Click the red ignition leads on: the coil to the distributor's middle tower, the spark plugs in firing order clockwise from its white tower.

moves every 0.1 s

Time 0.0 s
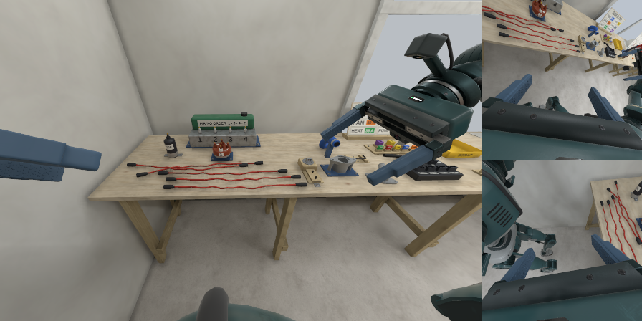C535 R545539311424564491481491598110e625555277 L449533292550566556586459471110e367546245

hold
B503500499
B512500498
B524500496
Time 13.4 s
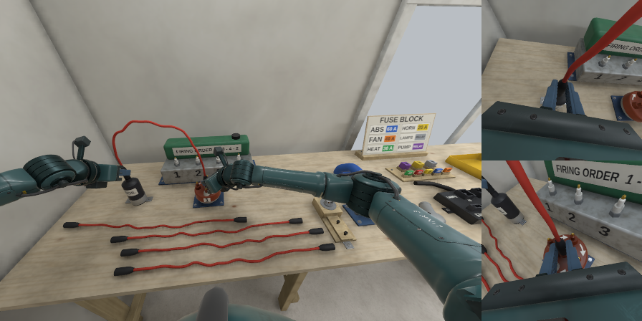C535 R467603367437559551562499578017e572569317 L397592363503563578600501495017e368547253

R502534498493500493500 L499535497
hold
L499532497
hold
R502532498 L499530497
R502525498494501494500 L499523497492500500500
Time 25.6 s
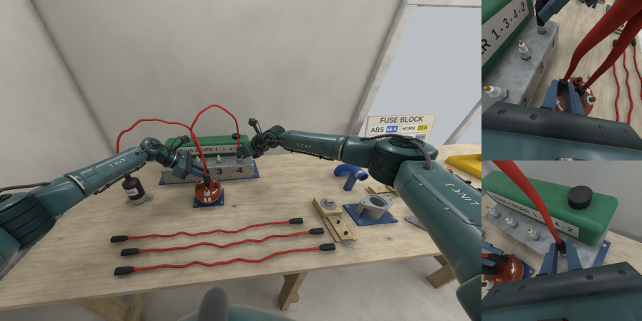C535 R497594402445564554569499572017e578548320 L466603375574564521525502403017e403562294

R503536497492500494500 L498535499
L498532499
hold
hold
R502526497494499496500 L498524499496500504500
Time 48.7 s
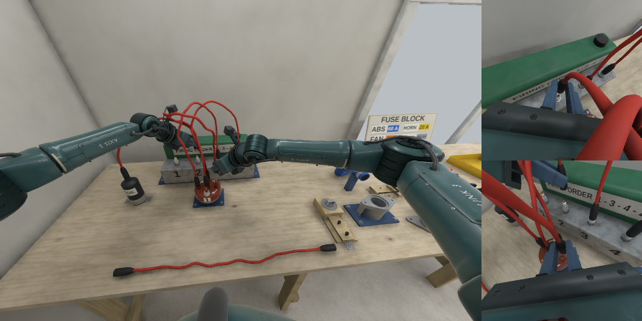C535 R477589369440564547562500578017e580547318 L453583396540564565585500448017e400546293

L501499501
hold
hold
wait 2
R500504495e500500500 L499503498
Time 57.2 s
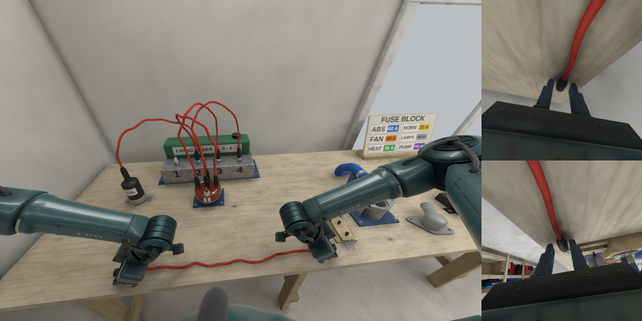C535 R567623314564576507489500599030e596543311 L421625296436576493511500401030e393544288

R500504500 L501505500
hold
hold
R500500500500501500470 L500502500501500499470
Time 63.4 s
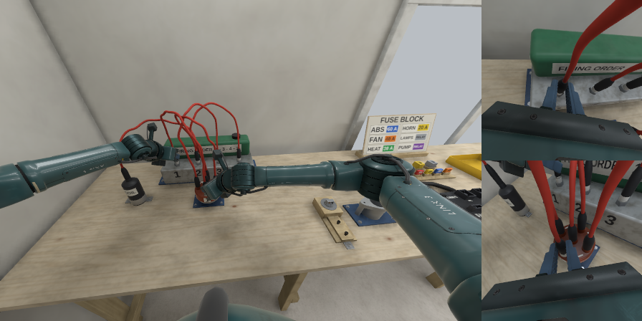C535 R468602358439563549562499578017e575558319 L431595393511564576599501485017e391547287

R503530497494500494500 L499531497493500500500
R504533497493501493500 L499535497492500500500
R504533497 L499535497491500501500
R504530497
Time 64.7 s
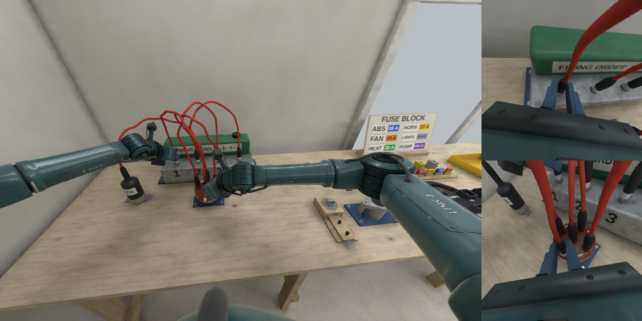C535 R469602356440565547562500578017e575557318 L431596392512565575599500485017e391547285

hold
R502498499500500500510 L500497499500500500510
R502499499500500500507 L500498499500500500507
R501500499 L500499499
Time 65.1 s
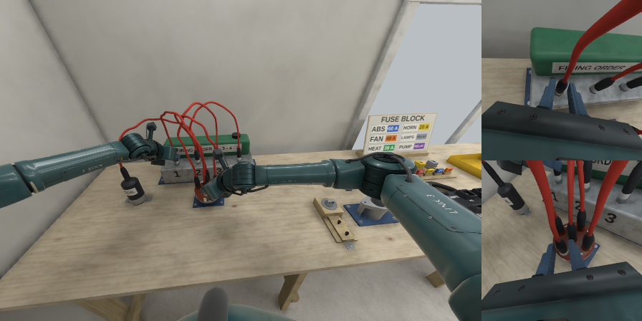C535 R469602356440564547562500578024e575557318 L431595392512565575599500485024e390547286

R500502499
R501500498 L499501497e497496497
R504496496 L499498492
R508492494 L498496486
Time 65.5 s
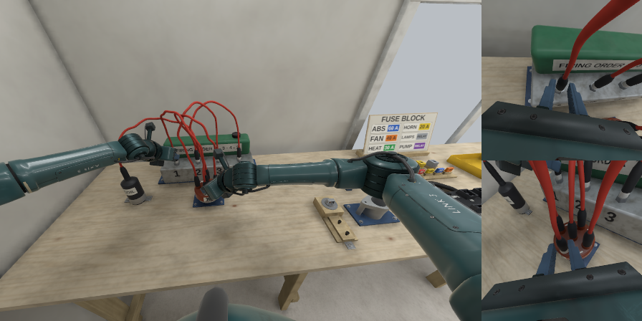C535 R470601355440565547562500578024e576556318 L430595389512565575599500485024e389546285

R511491492500500500506 L496497480500499500507
R514490490 L496497471
R518490488500501500516 L496497463500500500511
R524491487499502499500 L495497455500501501500
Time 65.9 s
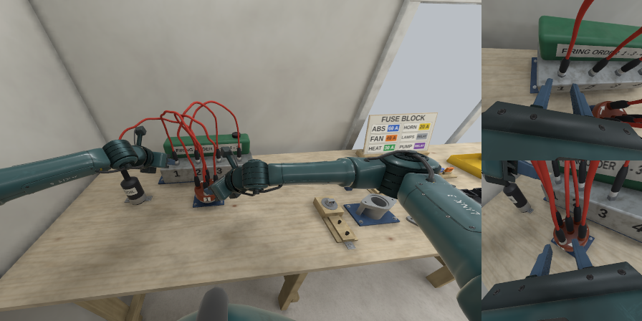C535 R477596350441565548563500578040e583554316 L429593376511565575599500485036e382545276

R529494486499503499500e526492490 L495498448499501501504e475496464
R534495485498505498500 L495498444498501500500e475495459
R538496484496508496500 L496497441498502500500e478495458
R539496483494512495500 L495499439495504501500
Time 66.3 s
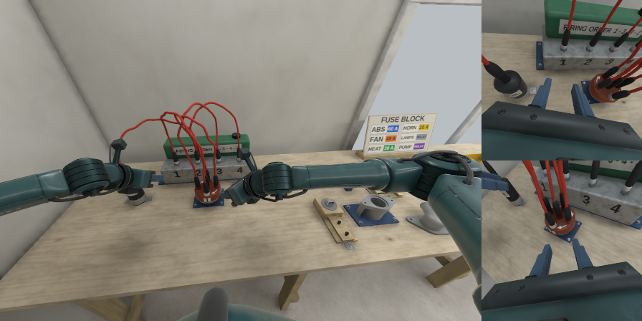C535 R492595344448569550570500572040e594551311 L427592352513567573599500483040e372544260

R538495481493515494500 L495500440492506502500
R533494482493515494500 L495500445490508502500
R527494484494514494500 L496501452490509502500
R519496488495511495500 L497501465491508502500
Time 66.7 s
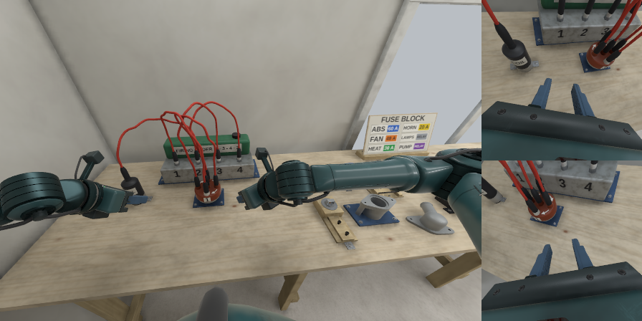C535 R505592337464577553583500556040e600548308 L426592330518576563596500472040e366543242

R512498492497507497500 L498501478493506502500
R506499497 L499501490496504501500
hold
L500500500
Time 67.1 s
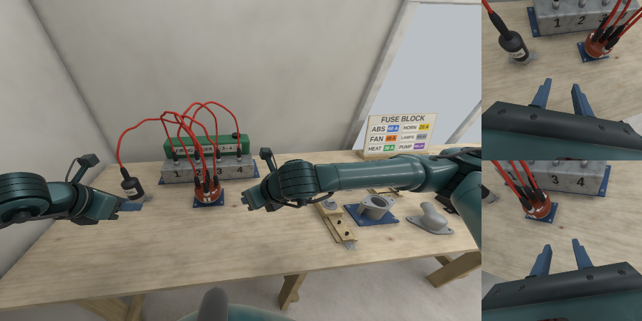C535 R507591335468578553585500552040e600547308 L425592326520579559595500468040e366543238

L500500500
hold
hold
hold
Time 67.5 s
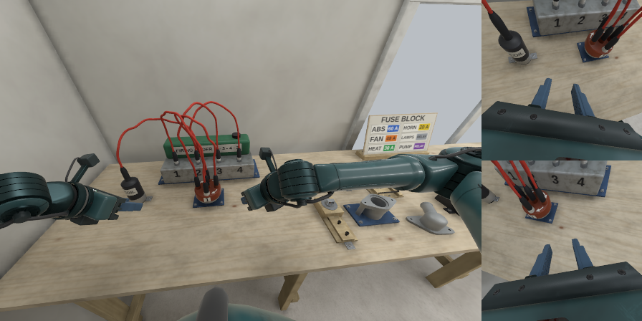C535 R507592335468579553585500552040e600547308 L425592326520579558595500468040e366543238

hold
hold
hold
hold
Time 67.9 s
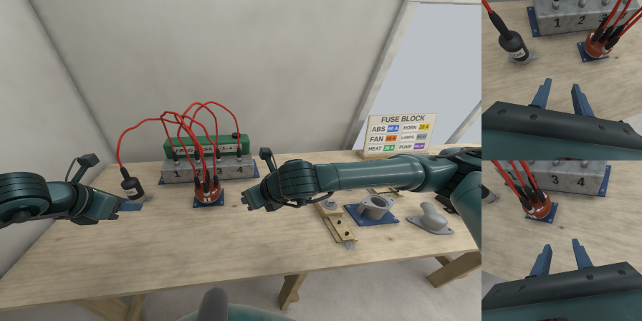C535 R507592335468579553585500552040e600547308 L425592326520579558595500468040e366543238

done
